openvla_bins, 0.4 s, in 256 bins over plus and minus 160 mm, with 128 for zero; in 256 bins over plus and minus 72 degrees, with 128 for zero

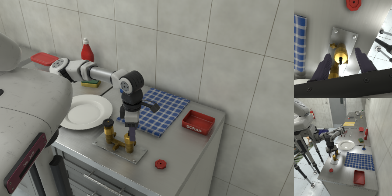R -52 131 1075, -1 82 57, -4 57 -82, 55. Base. Camera 841, 1 -82 -57

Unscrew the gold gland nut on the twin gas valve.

116 142 146 128 145 140 120 128 128 128
